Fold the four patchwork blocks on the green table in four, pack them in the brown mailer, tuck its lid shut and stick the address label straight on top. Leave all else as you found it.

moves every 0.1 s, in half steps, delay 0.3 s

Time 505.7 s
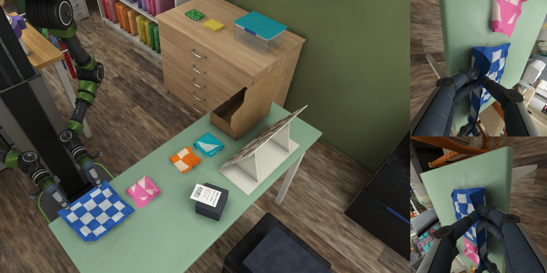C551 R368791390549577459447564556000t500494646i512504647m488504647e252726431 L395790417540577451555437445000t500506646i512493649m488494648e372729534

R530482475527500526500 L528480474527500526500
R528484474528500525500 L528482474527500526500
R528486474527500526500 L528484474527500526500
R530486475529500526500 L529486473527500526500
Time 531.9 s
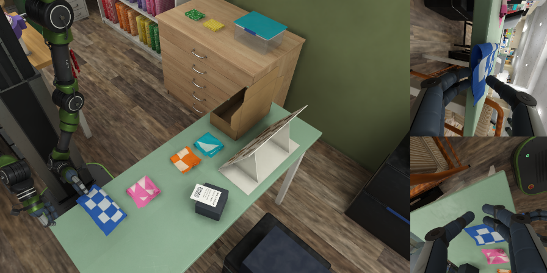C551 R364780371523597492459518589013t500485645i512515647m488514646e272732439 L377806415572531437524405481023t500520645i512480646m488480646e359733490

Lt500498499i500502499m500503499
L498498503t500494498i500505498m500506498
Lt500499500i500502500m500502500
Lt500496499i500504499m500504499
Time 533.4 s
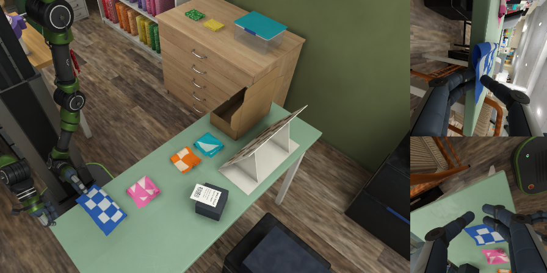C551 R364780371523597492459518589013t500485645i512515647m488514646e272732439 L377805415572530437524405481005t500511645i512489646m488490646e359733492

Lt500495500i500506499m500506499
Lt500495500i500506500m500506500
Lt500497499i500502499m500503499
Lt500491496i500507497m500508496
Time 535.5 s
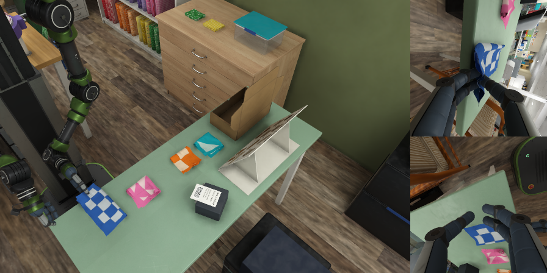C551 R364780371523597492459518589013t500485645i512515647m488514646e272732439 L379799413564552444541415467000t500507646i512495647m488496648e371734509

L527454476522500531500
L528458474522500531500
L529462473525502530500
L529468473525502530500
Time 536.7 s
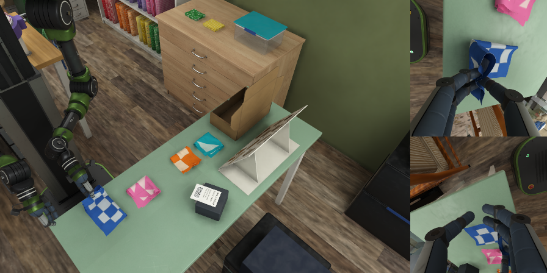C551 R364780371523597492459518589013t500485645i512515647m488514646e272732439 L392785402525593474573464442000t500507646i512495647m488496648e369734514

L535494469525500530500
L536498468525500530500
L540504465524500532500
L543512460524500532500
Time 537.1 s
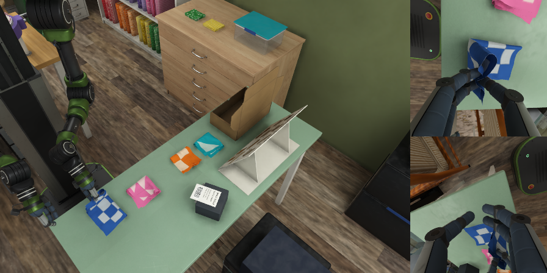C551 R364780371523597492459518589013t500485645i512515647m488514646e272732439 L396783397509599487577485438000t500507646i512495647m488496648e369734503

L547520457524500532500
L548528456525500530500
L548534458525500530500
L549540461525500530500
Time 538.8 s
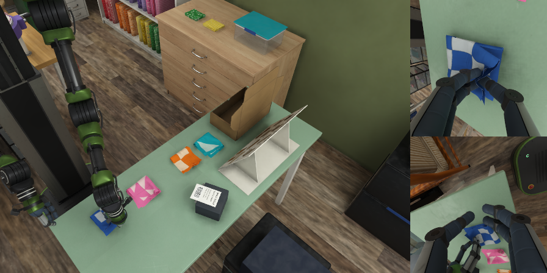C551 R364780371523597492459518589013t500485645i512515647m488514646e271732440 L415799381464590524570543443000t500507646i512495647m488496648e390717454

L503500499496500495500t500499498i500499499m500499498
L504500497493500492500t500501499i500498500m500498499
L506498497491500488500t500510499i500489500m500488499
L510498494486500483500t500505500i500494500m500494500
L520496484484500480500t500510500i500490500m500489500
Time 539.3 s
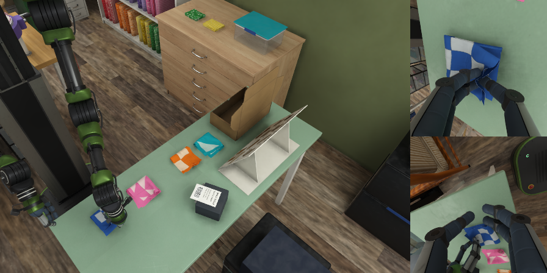C551 R364780371523597492459518589013t500485645i512515647m488514646e271732440 L415799381465591523571541443000t500507646i512495647m488495647e390717455

L532496476482500479500t500503500i500496500m500496500
L535490474481500476500t500504500i500496500m500496500
R502500501 L532480476480500475500t500501500i500499500m500499500
R516502500499496502500 L523468488479502477500
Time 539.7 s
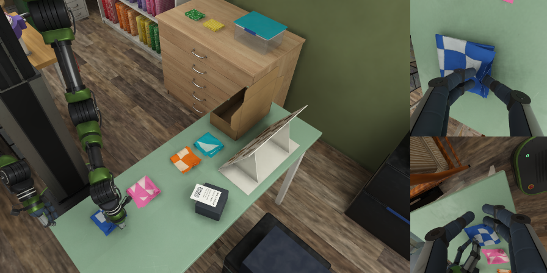C551 R364780371523597492459518589013t500485645i512515647m488514646e271732440 L418799379473595516574531440013t500516646i512486647m488486646e388720458

R533504498499492502500 L514458503479506479500t500499500i500501500
R557508497498486503500 L512450523478510478500t500496499i500503499m500503499
R575512494497480505500 L512446544474512476500t500498500i500501500m500502500
R585512490496478507500 L516450571474514476500t500496499i500503499m500503499
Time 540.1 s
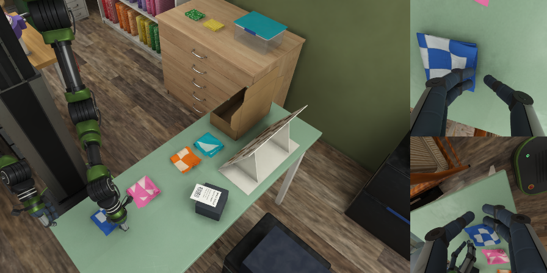C551 R365781371523597492458518589013t500485645i512515647m488514646e272732439 L423796375486599506577514437016t500517646i512484647m488484646e386722461

R588512490496476507500 L518456590478512478500t500500501i500501500m500501500
R577510493496480507500 L518468595483510481500t500501500
R560508495497484505500 L515480584487508486500i500499501m500500501
R536504497 L509490558491504491500
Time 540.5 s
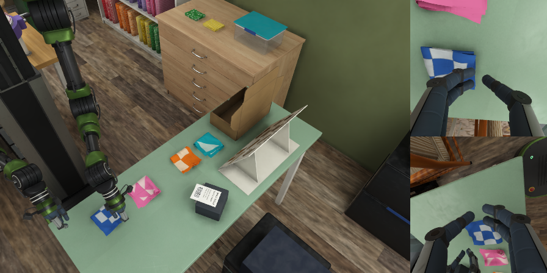C551 R376783370521598493449517584013t500485645i512515647m488514646e279733433 L426788382498600493573496432011t500514645i512486646m488486646e381728475

hold
hold
hold
hold
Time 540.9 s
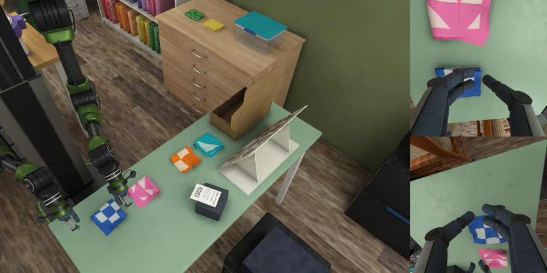C551 R385784369518598493441517579013t500485645i512515647m488514646e288734428 L428785394505599486570486430012t500515645i512486647m488486647e375733491

B500501500
B500510500
B500525500
B500539499
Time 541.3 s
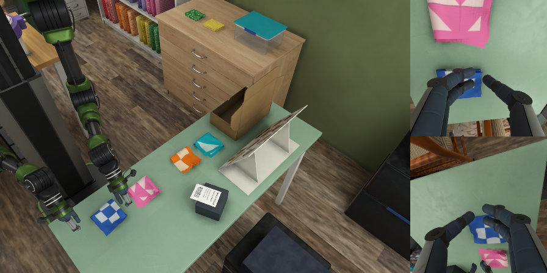C551 R386784368519598493441517579013t500485645i512515647m488514646e289734428 L428785394506599485570485430013t500515645i512485647m488486647e374733493

B499547499
B499546499
B500536500
B500519500
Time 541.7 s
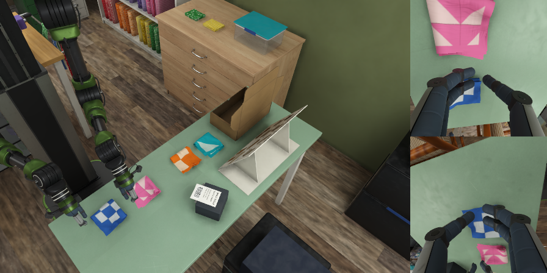C551 R393784376519598493441517579013t500485645i512515647m488514646e295734434 L435785401506599486569485429013t500515645i512485647m488486647e381733499

hold
hold
hold
hold
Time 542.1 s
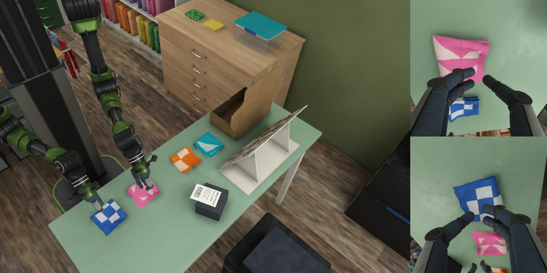C551 R404784387518598492441517579013t500485645i512515647m488514646e306734445 L447785413505599485570485430013t500515645i512485647m488486647e392733510

L508500511
hold
hold
hold
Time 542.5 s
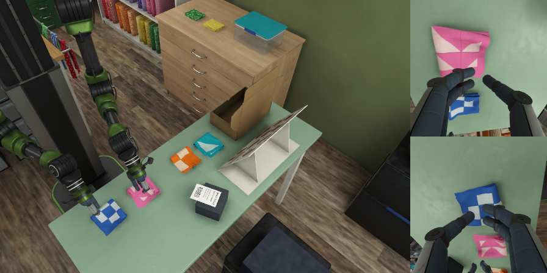C551 R401784384519598493441517579013t500485645i512515647m488514646e305734444 L444785410506599486569485429013t500515645i512485647m488486647e391733509

hold
hold
hold
hold
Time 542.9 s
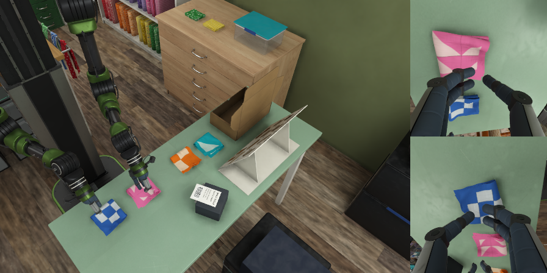C551 R403784385518598493441517579013t500485645i512515647m488514646e306734445 L445785411506599485569485430013t500515645i512485647m488486647e391733509

R528512499495490504500 L497516517500500496500
R551528494492482507500 L495534529501498494500
R560546495491474509500 L490552534502498492500
R549556495490474510500 L492558527502498492500
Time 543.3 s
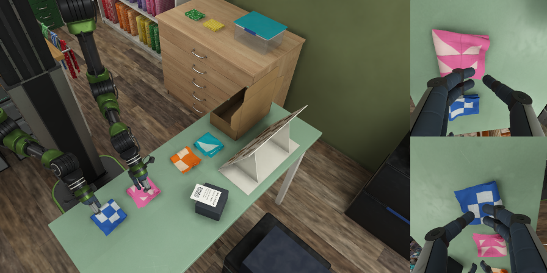C551 R402784385518598493441517579013t500485645i512515647m488514646e306734445 L445785411506599485569485429013t500515645i512485647m488486647e391733509

R527568501493480508500 L492562518
R510572503 L493562512
R500556504 L494546506
R497532505
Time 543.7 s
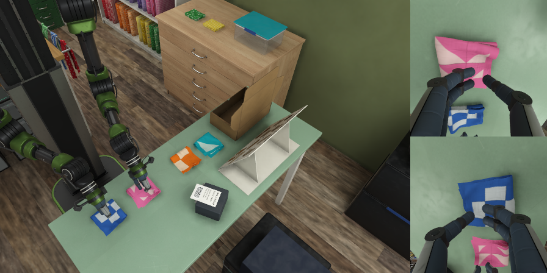C551 R411791384514598490431517570013t500485645i512515647m488514646e313734441 L444793415510599486569483430013t500515645i512485647m488486647e389734513

hold
hold
hold
hold
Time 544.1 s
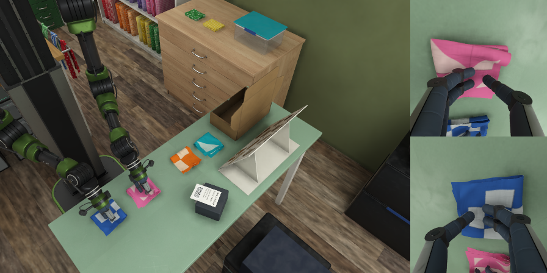C551 R411800384514599489428517568013t500485645i512515647m488514646e315734440 L443800416511599487569483430013t500515645i512485647m488486647e389734514

R497502501 L499502502
R497506501 L499504502
R497510501 L499506502
R500510500
R500510500
R499508502
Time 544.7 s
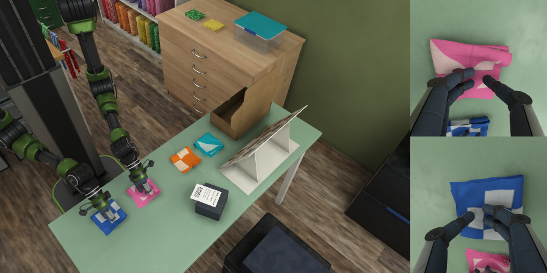C551 R411800385514598489428517568013t500485645i512515647m488514646e315734440 L443800416511599487569483430013t500515645i512485647m488486647e389734514

R494508506 L495500504
R489506512t500502499i500500501m500499500 L488500509
R479504521500502500500t500505498i500498499m500497499 L479502518
R471504532500504500500t500507497i500497499m500496499 L468502528
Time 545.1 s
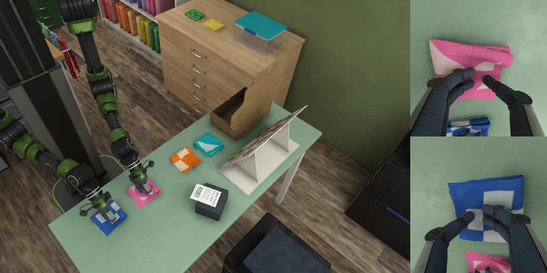C551 R411801384514598489428517568012t500485645i512513646m488514646e315734440 L443801417511599487569483430013t500515645i512486647m488486647e389734513

R464502540500506500500m500498500 L462502536
R460502544500506500500t500502500i500500501m500500501 L459502541
R458502543500506500500t500494503i500507503m500507503 L458502543i500499500m500499500
R460504544500506500500i500509504m500509503 L459502541
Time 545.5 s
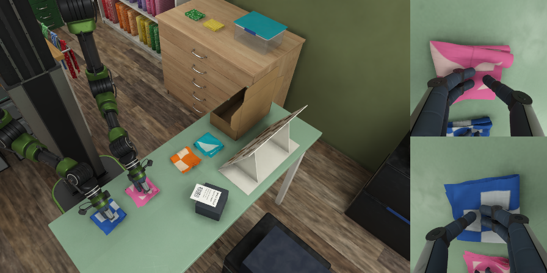C551 R409802387514598489429517568004t500489643i512509644m488509644e312734441 L441801418511598487569483430012t500515645i512486647m488486647e388734516

R460504544500506500500i500510504m500510503 L459502541i500498500
R458506543500506500500i500510504m500509503 L458502538
R457506545m500509503 L458502538
R457506545500506500500i500510503m500509503 L457504540i500497501
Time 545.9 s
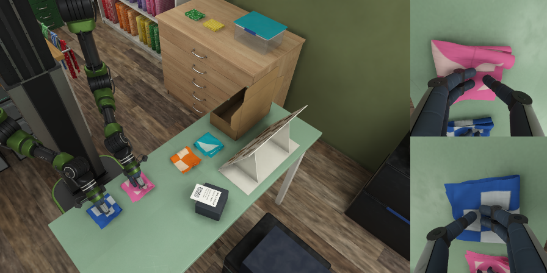C551 R403802393514598489431518570006t500487645i512509645m488510645e305734445 L434801425511598487569483430011t500515645i512488646m488487646e384734524

R458506543i500511503m500509503 L460502539m500498501
R459506541502506501500i500511503m500509503 L461502538m500497501
R464506535 L465502533
R470508529501504503500i500510503 L471504527i500496502
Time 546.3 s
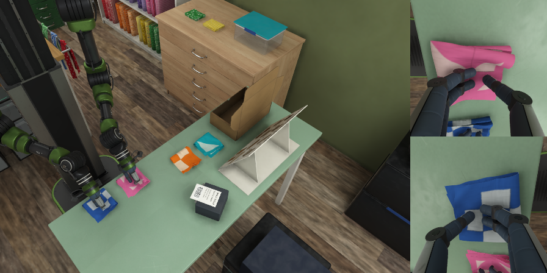C551 R397802400514598488433518572010t500485645i512511646m488512646e298734447 L428802431511598487569483430011t500515645i512487646m488487646e382734531

R477508521i500510504m500508503 L480504519m500496501
L489504512i500495502
hold
Lm500496502
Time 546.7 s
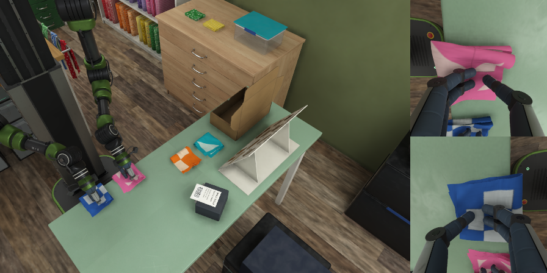C551 R392801405514598488435518574012t500485645i512514646m488514646e292733448 L422802436511598486569483430011t500515645i512487646m488487646e381733537

Li500494502m500496502
hold
R494508503 Li500493503m500495502
R492508507m500507502 L495504504
R491506509t500498500i500511503m500508502 L493500508t500502500i500491503m500493502
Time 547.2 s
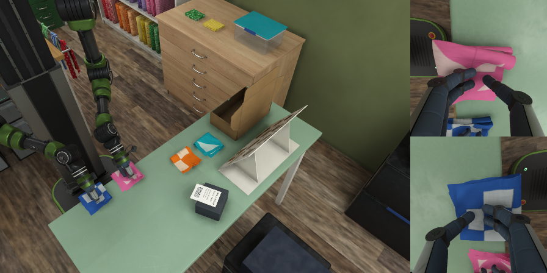C551 R391801407513598488436518574013t500485645i512514647m488515647e291733449 L421802437511598486569483430011t500515645i512487646m488487646e381732539

R493486505 L495482504m500493502
R497466501500500500500t500496500i500514502m500511502 L500460500498500499500t500504500i500488502m500490501
R497446501496498495500i500513501 L500440500495500497500i500490501
R494434506492496489500t500496500i500503499m500501499 L493432508488500493500t500504500i500497499m500498499
R477440524487494482500t500496500i500497498m500498498 L476438523482502488500t500504500i500501498
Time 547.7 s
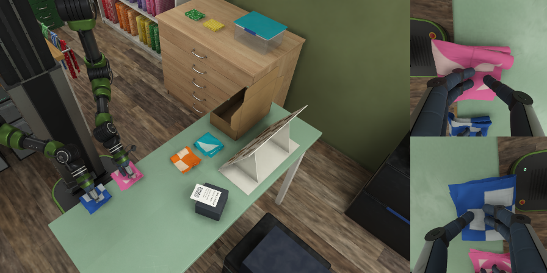C551 R390801408513598488436517574017t500484645i512517647m488517647e290733449 L420801438511598487569483430016t500517645i512484647m488483647e380732540

R460450542483492477500t500495500i500496498m500499498 L460450539477502485500t500505500i500501498m500499499
R448464556481490473500t500496500i500498499m500501499 L446464552473502483500i500499499
R444476560479490472500t500496500i500501500m500503500 L442476555470502481500t500504500i500497500m500496500
R445490557477492471500t500497500i500502500m500503500 L445490554471502479500t500503500i500497500
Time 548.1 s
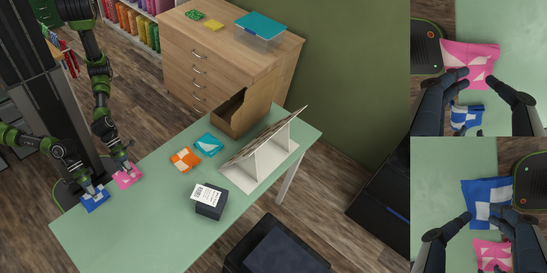C551 R389792408517597485435523573029t500479645i512526648m488523648e285732449 L420792439514597482569477431027t500521645i512477647m488478647e380731544

R450502552474494472500t500496500i500504500m500503500 L450502548471502474500t500504500i500496500m500496500
R456514546474496472500m500503500 L455514544472502473500m500497500
R460520542473498471500t500497500i500503500m500503500 L459520541470502472500t500504500i500496500m500496500
R465526538473498471500t500497500i500503500m500504500 L464524535470502472500t500503500
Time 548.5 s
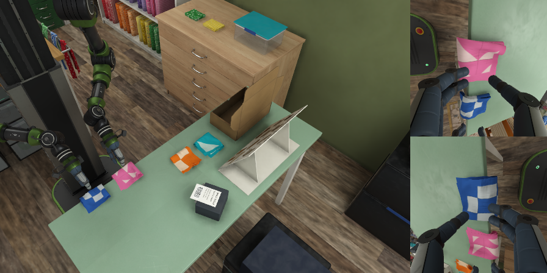C551 R381787417532592475437540566034t500474646i512525647m488525647e268726446 L411787447524592468565460435034t500526645i512475647m488475647e384726561

R471528532471500470500t500496500i500503500 L470526529469500474500t500504500i500496500m500496500
R478530522471500470500i500503500m500503500 L478530520469500474500
R488532514471500470500t500497500i500503500m500503500 L484532512469500474500t500503500i500497500m500497500
R493536508471498470500 L493538505470500472500
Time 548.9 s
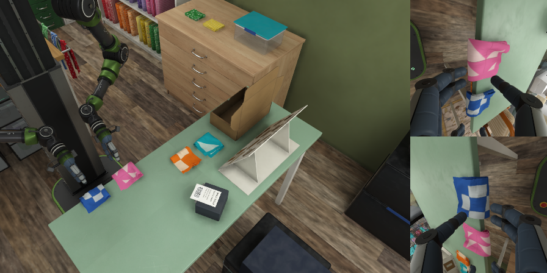C551 R374790424545581463443558558041t500471646i512528647m488528647e263723431 L405790454537581454557442442042t500530645i512471647m488471647e400722565

R498540503473498471500t500498500i500503500m500503500 L496542503470500472500t500502500i500498500m500498500
R499544502472500473500t500498500 L499546502473500471500
R500546500472500473500 L500546500472500473500m500498500
R503544499473500474500 L501542498473500474500t500501500i500499500m500499500
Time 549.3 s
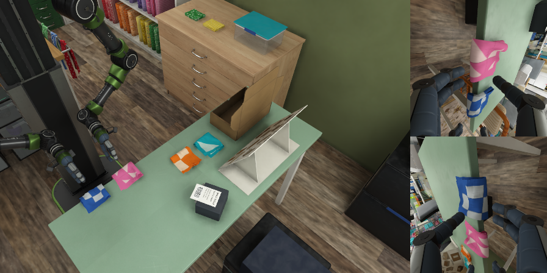C551 R372795426557566451454575547048t500467646i512532647m488532647e272725421 L402794456548566442547425453048t500533645i512468647m488468647e410724556

R505538496475500475500 L503536495477500476500
R508530493479500479500 L507530492479500479500
R507522492484500484500 L508522490484500484500
R506514494 L506514494
